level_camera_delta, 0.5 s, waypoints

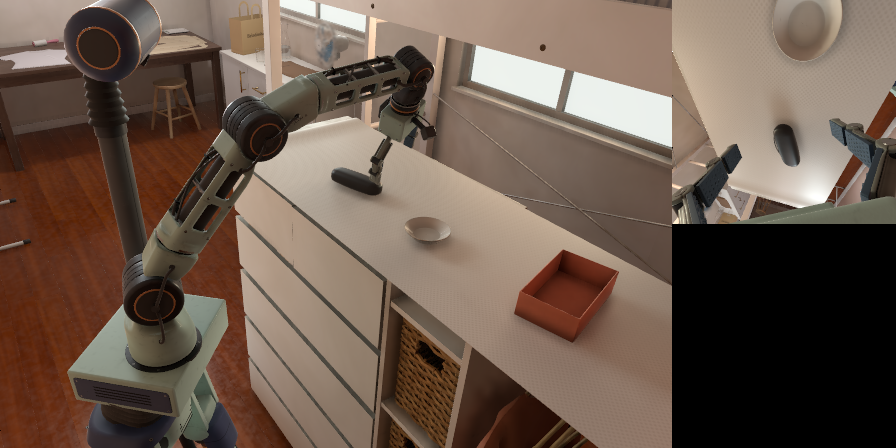R 146 537 1178, -4 92 39, -59 30 -75, 138. Camera 672, 1 52 86, 100 -2 0

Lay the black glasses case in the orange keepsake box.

R451527588501496527500
